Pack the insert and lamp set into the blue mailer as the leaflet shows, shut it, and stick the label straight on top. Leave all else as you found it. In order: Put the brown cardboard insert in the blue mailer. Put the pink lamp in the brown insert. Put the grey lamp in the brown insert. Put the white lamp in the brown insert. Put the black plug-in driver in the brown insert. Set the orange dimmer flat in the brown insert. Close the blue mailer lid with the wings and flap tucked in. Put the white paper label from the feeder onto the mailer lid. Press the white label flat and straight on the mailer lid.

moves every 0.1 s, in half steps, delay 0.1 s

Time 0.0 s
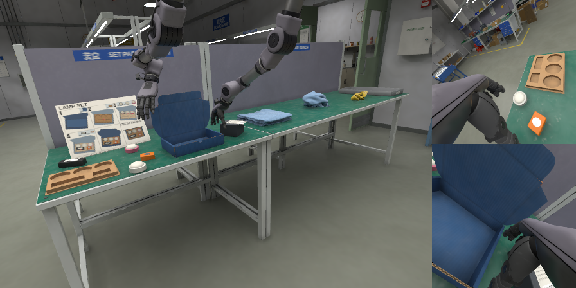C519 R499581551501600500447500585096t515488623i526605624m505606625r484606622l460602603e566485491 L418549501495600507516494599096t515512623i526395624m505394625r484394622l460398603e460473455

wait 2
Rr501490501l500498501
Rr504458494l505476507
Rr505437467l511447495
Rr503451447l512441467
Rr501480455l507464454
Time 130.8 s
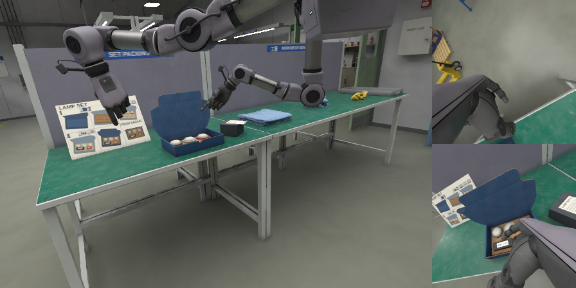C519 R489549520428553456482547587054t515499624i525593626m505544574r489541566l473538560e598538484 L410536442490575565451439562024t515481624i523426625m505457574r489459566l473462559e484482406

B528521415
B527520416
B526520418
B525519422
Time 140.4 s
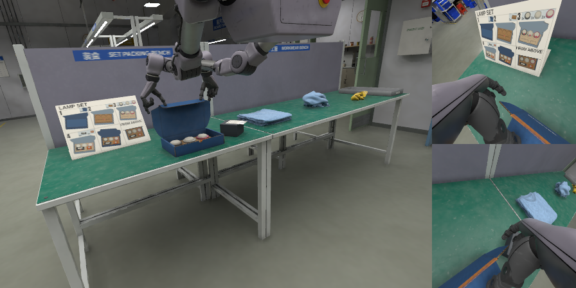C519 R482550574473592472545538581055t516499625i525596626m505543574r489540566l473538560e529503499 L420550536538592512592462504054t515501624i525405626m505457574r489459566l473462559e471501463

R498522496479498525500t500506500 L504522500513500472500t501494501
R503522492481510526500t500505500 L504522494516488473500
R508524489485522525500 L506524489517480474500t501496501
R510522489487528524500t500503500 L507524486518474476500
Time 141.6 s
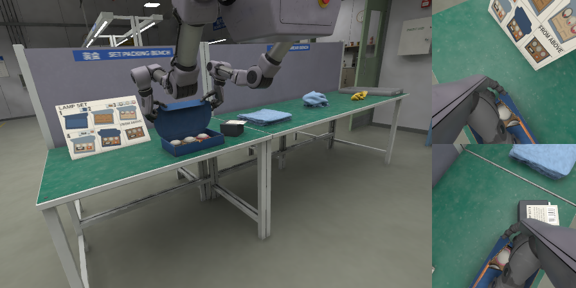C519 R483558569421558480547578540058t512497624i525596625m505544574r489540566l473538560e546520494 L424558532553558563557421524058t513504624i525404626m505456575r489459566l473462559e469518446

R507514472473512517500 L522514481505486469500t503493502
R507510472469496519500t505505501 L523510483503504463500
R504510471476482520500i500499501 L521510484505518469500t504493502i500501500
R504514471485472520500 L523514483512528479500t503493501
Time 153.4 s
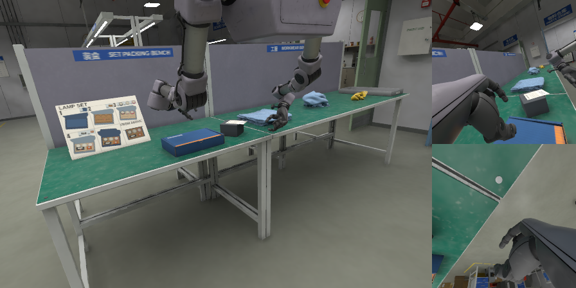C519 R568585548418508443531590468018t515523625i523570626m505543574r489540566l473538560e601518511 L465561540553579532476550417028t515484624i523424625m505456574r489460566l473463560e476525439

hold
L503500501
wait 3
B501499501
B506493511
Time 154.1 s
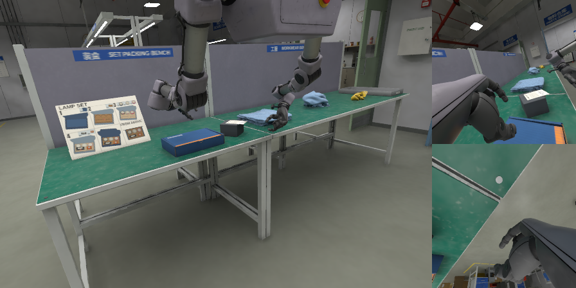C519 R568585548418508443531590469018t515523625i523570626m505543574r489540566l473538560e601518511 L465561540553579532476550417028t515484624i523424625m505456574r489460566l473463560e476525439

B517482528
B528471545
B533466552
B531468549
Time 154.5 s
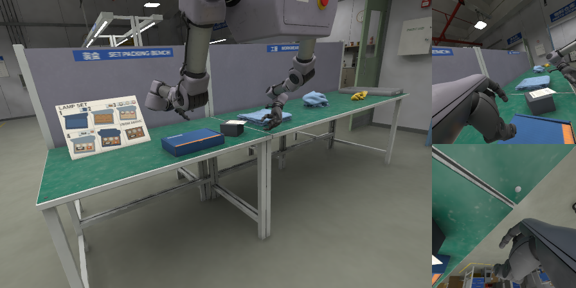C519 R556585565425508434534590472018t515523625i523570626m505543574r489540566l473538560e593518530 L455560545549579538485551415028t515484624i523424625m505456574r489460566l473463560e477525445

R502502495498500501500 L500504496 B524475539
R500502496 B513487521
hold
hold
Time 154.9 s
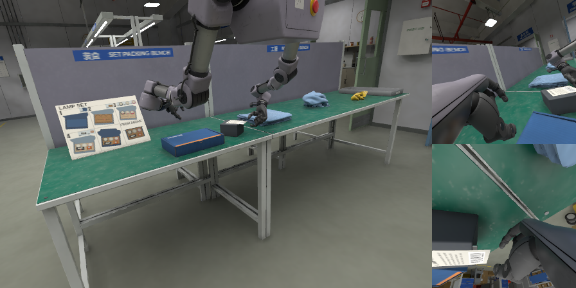C519 R546585575431507428535590475018t515523625i523570626m505543574r489540566l473538560e585518544 L447560548546579542492551414028t515484624i523424625m505456574r489460566l473463560e477525450

hold
hold
hold
hold
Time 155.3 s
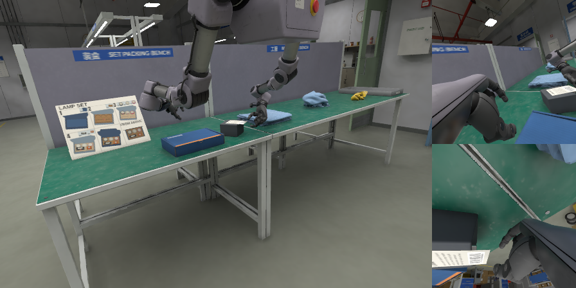C519 R547585574430507429535590474018t515523625i523570626m505543574r489540566l473538560e586518543 L448561547546579542491550414028t515484624i523424625m505456574r489460566l473463560e477525449

R487502495t500502500i500499500
R472502491t500506500i500495500
R464502493
R466502498t500505500i500495500
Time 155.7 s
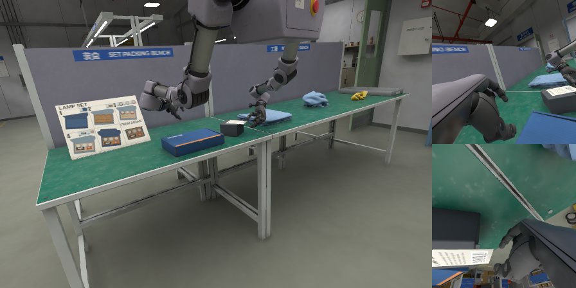C519 R543586572430507429535590474013t515527625i522567626m505543574r489540566l473538560e584519542 L448561547546579542491550414028t515484624i523424625m505456574r489460566l473463560e477525449

R470502507t500503499i500497499
R476500511t501512497i499488497m500500498r500500498l500500498
R486500507t500501500i500498500m500501500r500499500l500500499
Rt500506498i499494498m500500499r500500499
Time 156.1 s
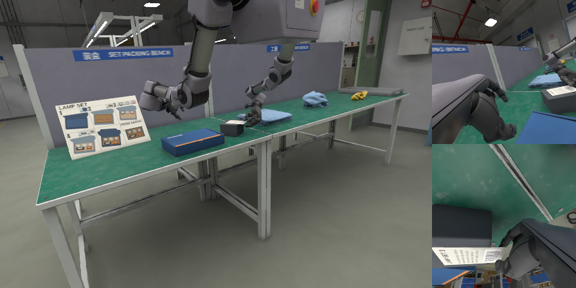C519 R537586574430507429535590474000t516536623i521557624m505544573r489540565l473538558e577517545 L448561547546579542491550414028t515484624i523424625m505456574r489460566l473463560e477525449

Rt499496501i500504501m500500501r500500501l500500501
hold
hold
Rt500502501i500498501
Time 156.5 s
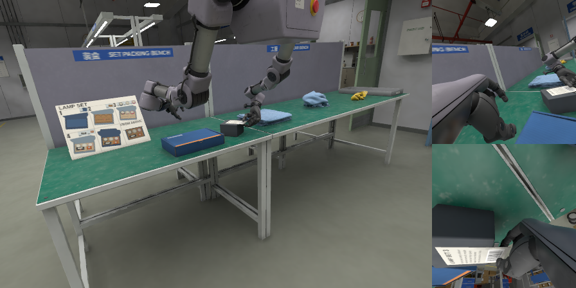C519 R537586574430507429535590474004t515533624i522561625m505544574r489540566l473538559e577517544 L448561547546579542491550414028t515484624i523424625m505456574r489460566l473463560e477525449

Rt501504501
Rt500505500i499496500
Rt500505500i499495500
Rt500505500i500495500
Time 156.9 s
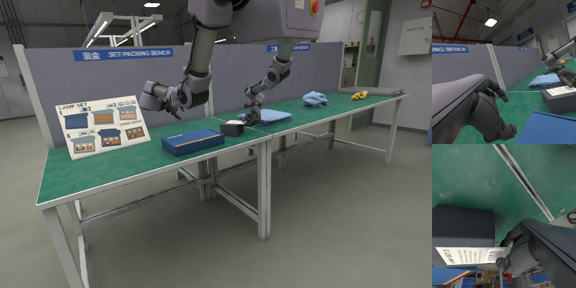C519 R537586574430507429535590474000t515537624i521557626m505544574r489540566l473538559e577517544 L448561547546579542491550414028t515484624i523424625m505456574r489460566l473463560e477525449

Rt500505500i499495500
Rt500502500i500496500
Rt501505498i500495498m500500499r500500499l500500499
Rt501509497i499491496m500500497r500500497l500500497
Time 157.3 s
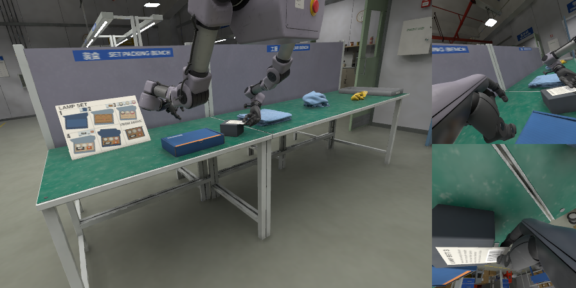C519 R537586574430507429535590474000t515540625i521553626m505544574r489540566l473538559e577517544 L448561547546579542491550414028t515484624i523424625m505456574r489460566l473463560e477525449

R504500498t501506497i500495497
R519498493t501504499i500497499m500500497r500500497l500500498
R539494484m500500497r500500497l500500498
R563490470t501505498i500496498m500500497l500500498
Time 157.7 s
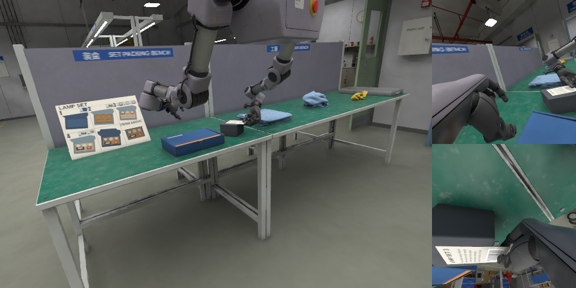C519 R540585573430507429535590475000t515541624i521551625m505544570r489540562l473538556e583519542 L448561547546579542491550414028t515484624i523424625m505456574r489460566l473463560e477525449

R577488462t501507498i500495498m500500497r500501497l500501498
R590486456i499493497m500500497l500501498
R576480460501500502500t501508497i499491496m500500497r500501498l500501498
R520460473511490508500t502509497i499490496m500500497r500501498l500501498
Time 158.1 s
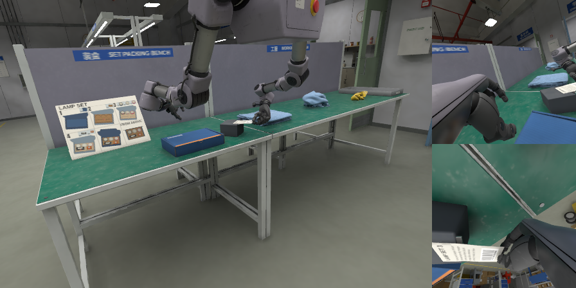C519 R555583565430508429536590475000t514542624i521551625m505544566r488541559l473539554e607520533 L448561547546579541491550414028t515484624i523424625m505456574r489460566l473463560e477525449

R456440485519478517500r500501498l500501498
R413432492523478520500m500501498r500501498
R405438489521484517500i500493497l500501499
R403444486519492513500t503505498i500496498r500501499
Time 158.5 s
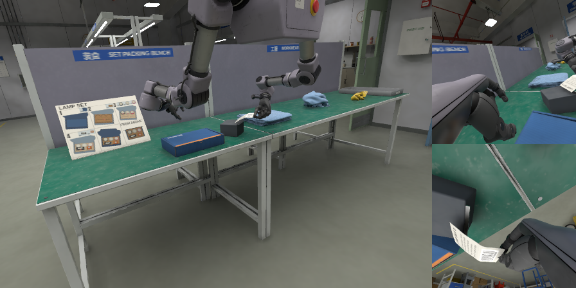C519 R546571562439512422528596492000t513546622i520546623m505544563r488542556l472540551e609521531 L448561547546579542491550414028t515484624i523424625m505456574r489460566l473463560e477525449

R399452488516502510500t504504499i500497499
R397464488510512507500t504500500i500500501
R393472488504520505500m500500501r500499501l500499501
R390482487498526501500t505501500i500499499m500500502r500499502
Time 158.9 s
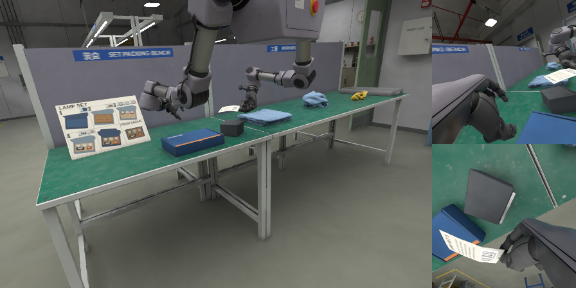C519 R524562559436516425523597501000t511545622i520547624m505545563r488543556l472540551e599526528 L448561547546579542491550414028t515484624i523424625m505456574r489460566l473463560e477525449

R392490486493532499500t505503499i500497498m500500501
R393500479487536495500t505505499i500497498r500501500
R395508474481536491500t505506498i500496498m500500499r500501499l500501499
R399516463476536487500t505506498i499495497
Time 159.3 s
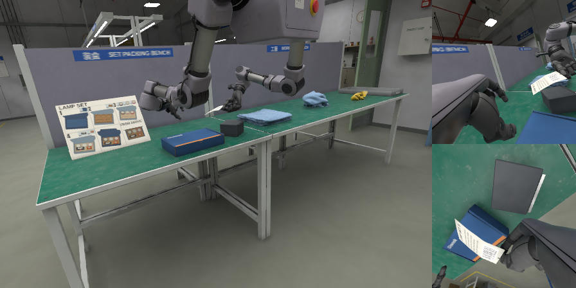C519 R498561556418512444524596486000t511546622i520546623m505545564r488543557l472540552e582532520 L448561547546579542491550414028t515484624i523424625m505456574r489460566l473463560e477525449

R405522452474536486500t505499501i500502501m500500498r500500499
R411528438468534484500t504498501m500500501r500499501l500499501
R422532428468530484500i500502501m500499503r500499502l500499502
R430532422470528483500m500499504r500499503l500499503
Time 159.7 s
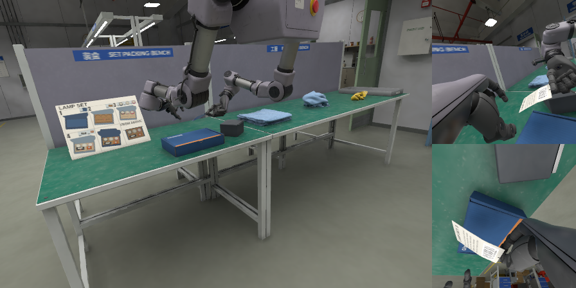C519 R480565546409512460528588462000t511545623i520548624m505545564r488542557l472540552e566535507 L448561547546579541491550414028t515484624i523424625m505456574r489460566l473463560e477525449

R447530421473522484500t503499500
R463524431476516487500r500499502
R476516449482510491500t503498500i500502501m500500501
R487508473490506493500
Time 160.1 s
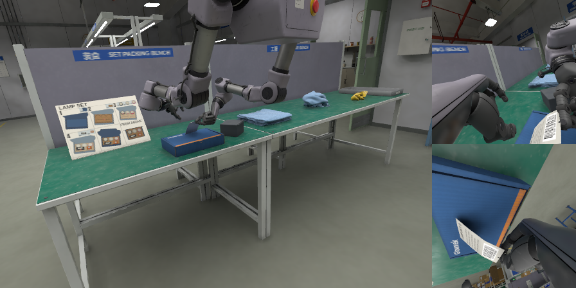C519 R470571532405515471529577443000t511545622i520548624m505544567r488541560l473539554e558535495 L448561546546579541491550414028t515484624i523424625m505456574r489460566l473463560e477525449

hold
hold
hold
Rt502498500i500503501
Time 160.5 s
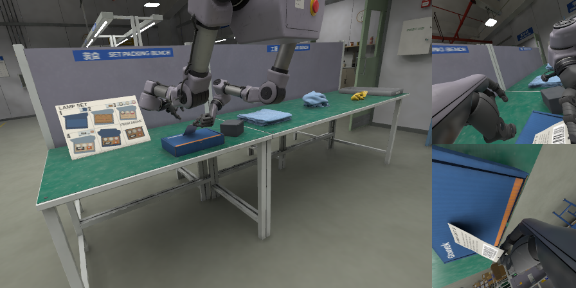C519 R469572530405516473530574440000t510544622i520548624m505544568r488541560l473539554e557535493 L448561547546579542491550414028t515484624i523424625m505456574r489460566l473463560e477525449

hold
R504506498 L505508502
R506514495 L513520505
R509520491 L521532508
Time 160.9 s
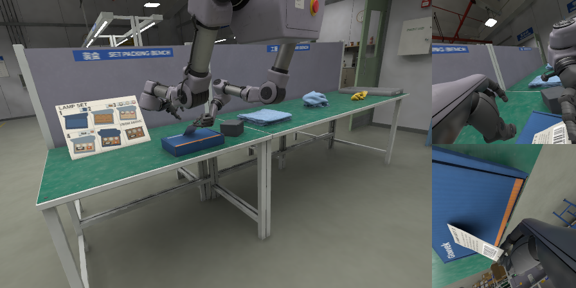C519 R469573529405516473530574440000t512542622i521550625m505544568r488541560l473539554e558536493 L448562547546579542491550414028t515484624i523424625m505456574r489460566l473463560e477525450

R508520489t502504499i500496498 L524540509
R507520492t502503500i500497499m500500499r500501499l500500499 L521540508
R507520492496500497500 L519538507
R507520492490500493500 L513538505
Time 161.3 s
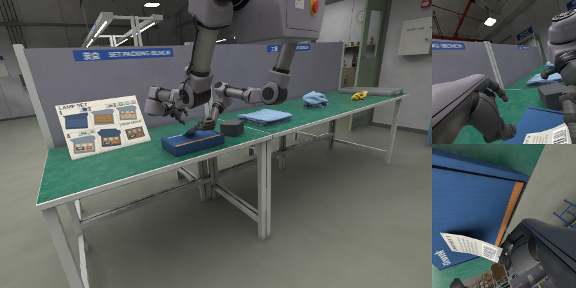C519 R470577527405516473530574440000t513545622i521549625m505544567r488542560l473539554e559536492 L453570548546579541491550414028t515484624i523424625m505456574r489460566l473463560e479524451

R506520495487500491500 L508534503
R503518496484500490500l500500501 L503532501
R503514496482500489500 L500530500
R502510499484500490500t503501501i500498499 L499522498
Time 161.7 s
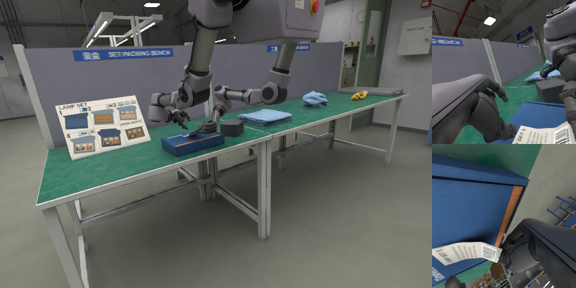C519 R472581526406519471534566433000t513545622i521549625m505544567r488542559l473539554e559536495 L455577549546579542491551414028t515484624i523424625m505456574r489460566l473463560e477523453

hold
L500502500
hold
hold
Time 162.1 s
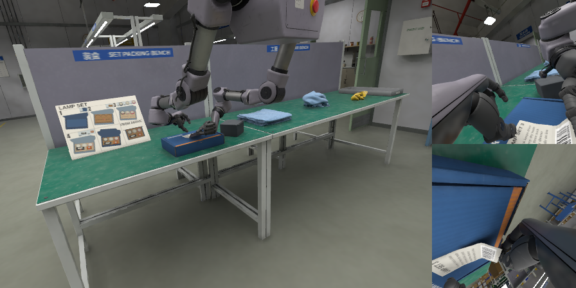C519 R472582526407521470536560429000t514546623i521549624m505544567r488542559l473539554e558535497 L455580549546579542491550414028t515484624i523424625m505456574r489460566l473463560e476522453

R499498498500504500500
R498498496500508500500
R497500495500510500500
R496500495500510500500
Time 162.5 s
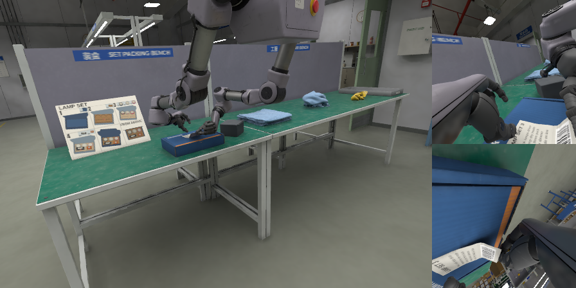C519 R472582526406521474533560428000t514545623i521549624m505544567r488542559l473539554e559536495 L455580549546579541491550414028t515484624i523424625m505456574r489460566l473463560e476522453

hold
Rt502503499i500497499l500500499
Rt502504499i500496499m500500499r500500499
Rt502505498i499494497m500501498l500500499
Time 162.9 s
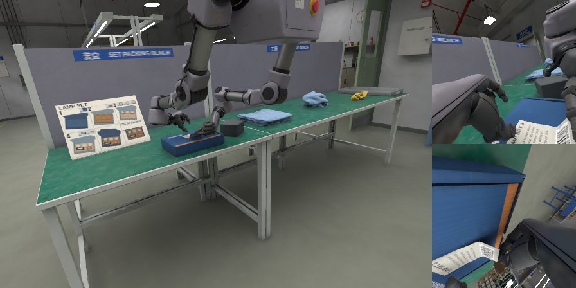C519 R471582525405521477531560427000t513544623i521550625m505544567r488542559l473539554e559536493 L455580549546579542491550414028t515484624i523424625m505456574r489460566l473463560e476522453

Rt503507498i500493497m500501498r500501498l500501498
Rt503508497i499491496m500501498r500501498
Rt504510497m500500498
Ri499491496r500500499l500500499 L502506499
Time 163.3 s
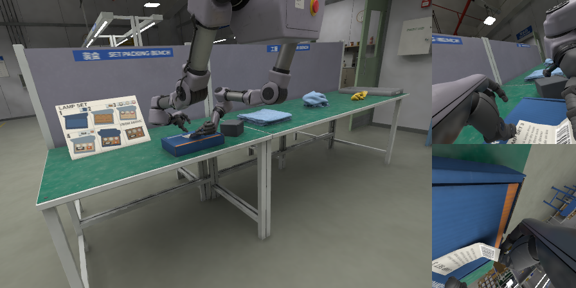C519 R471582525405521477531560427000t513545623i520547624m505545564r488543557l472540552e559536493 L455580549546579542491550414028t515484624i523424625m505456574r489460566l473463560e476522453

Rm500500499r500500499 L501518497
L501522497
L499518498
L502516499
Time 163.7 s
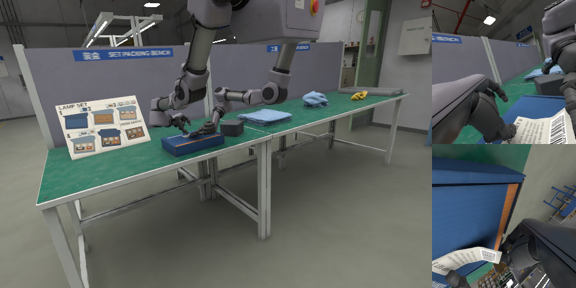C519 R471582525405521477531560427000t511546623i520547624m505545563r488543556l472540551e559536493 L455583549546579542491551414028t515484624i523424625m505456574r489460566l473463560e474521454

L500514500
L500512500
Rt505500500i500499500m500500499l500501500
Rt504499500i500501500m500500502r500499501l500500501 Lt496504500
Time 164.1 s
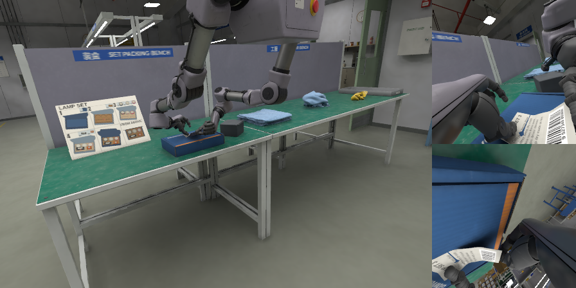C519 R471582525405521477531560427000t511546623i520547624m505545563r488543556l472540551e559536493 L455585549546579541491550414025t518481624i523424625m505456574r489460566l473463560e472519455

Rm500499503r500499503l500499502 Lt495505501
Rm500499504r500499503l500499503 Lt495506501
Rt503500500r500499503l500499502 Lt494507501
Rt503498500i500502501m500500502l500499502 L504508500
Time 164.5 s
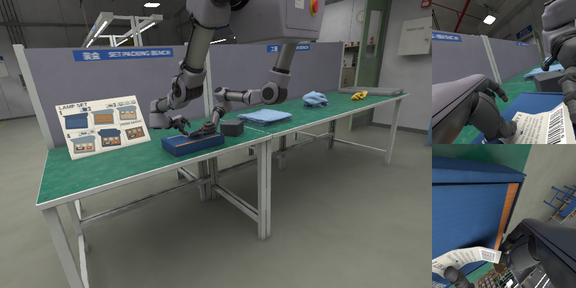C519 R471582525405521477531560427000t511545623i521549624m505544566r488542559l472539553e559536493 L455585549546579541491550414025t518480624i523424625m505456574r489460566l473463560e472520455

Rt502490501i501510502m500500504r500499503l500499503 L503510501t493508500
Rt501482501i502518502m500500506r500499505l500499504
Rt502481501i502518501m500500506r500499505l500499504 Lt491509500
Rt501488500r500500504 Lt491509501
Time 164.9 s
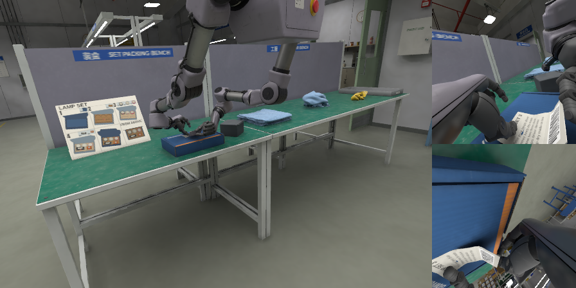C519 R471582525405521477531560427011t513528624i522565626m505544573r489540564l473538558e559536493 L454585549546579541491550414026t518481624i523424625m505456574r489460566l473463560e472519456

Lt490510501
R506496493t501499500l500500501
R514490482i500500499 Lt489510500
R523484474 Lt488510500
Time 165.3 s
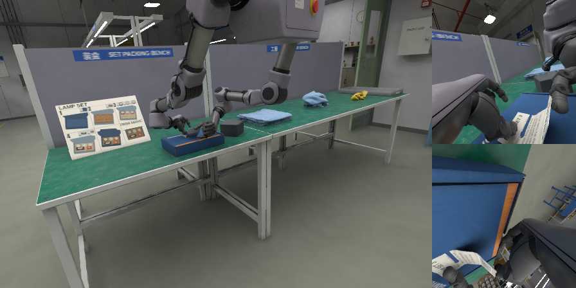C519 R472581524405521477531561427018t514523624i523570626m505544574r489540566l473537559e560536491 L454584549546579541492550414026t518482625i523424625m505456574r489460566l473463560e472519456

R530478470501500502500t501501501i500499500 Lt487511499
R543472473506500504500i500499500
R558464477513500509500 Lt486512499
R570458480517500512500
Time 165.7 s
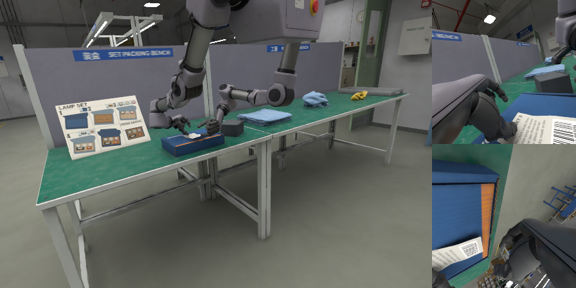C519 R479576519405520478530564429017t515524625i522569626m505544574r489540566l473537560e569538481 L455584549546579541492550414027t517482624i523424625m505456574r489460566l473463560e472519456

R576454482519500513500 Lt486512499
R572454484520498515500 Lt486512499
R568456486519498513500 Lt485512499
R560462487517500512500
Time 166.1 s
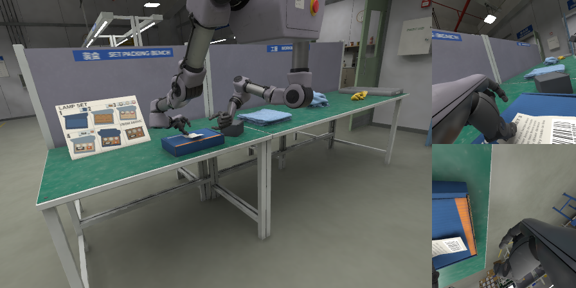C519 R496565514403514480523577440016t515524625i522568625m505544574r489540566l473537560e585537472 L455584549546579541492550414027t517482624i523424625m505456574r489460566l473463560e472519456

R548470489513500509500 Lt485513499
R532480494508498507500 Lt485513499
L501514497t485513499
R502498499501500502500 Lt485514499
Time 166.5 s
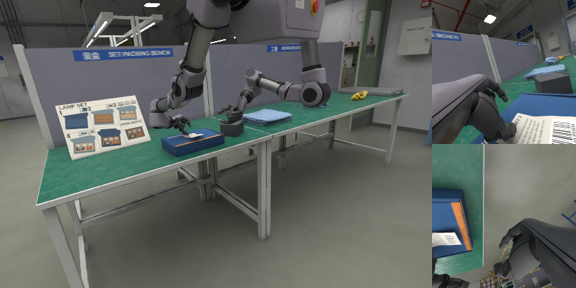C519 R504561513403511480520582446016t515524625i522568625m505544574r489540566l473537560e595536470 L455584549546579541492549413027t516482624i523424625m505456574r489460566l473463560e472519456

Lt484514499
R500500500
L502508495
L502498495
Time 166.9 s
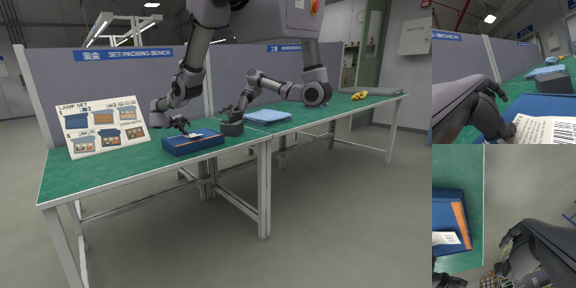C519 R504561513402510481519582446016t515524625i522568625m505544574r489540566l473537560e595536469 L455584550546579541492549413027t516482625i523424625m505456574r489460566l473463560e472519456

L505492491t485515498
L508490485t491513498
L514494478t494510498
L518498472t499504499
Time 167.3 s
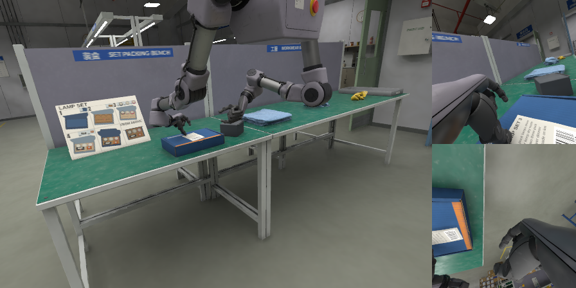C519 R503560513402510481519582446016t515524625i522568625m505544574r489540566l473537560e595536469 L455582548545579541491550414037t501493623i523424625m505456574r489460566l473463560e477524451

L521502468t502500500
L521506470t505497501
L516510477t512492502
L510516489t509492501
